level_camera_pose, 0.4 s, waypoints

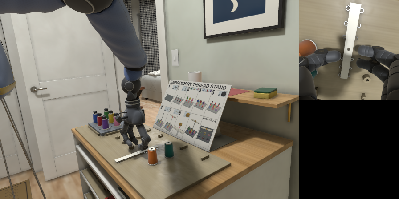R -84 376 812, -1 100 0, -62 0 79, 32, tips 0 -28 158, 15 26 160, -15 27 160. Camera 422, -2 21 98, 100 8 0
R479594453499600500438500579032t500500500i500500500m500500500

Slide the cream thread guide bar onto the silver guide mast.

R479595453499600500445500584032t500501500
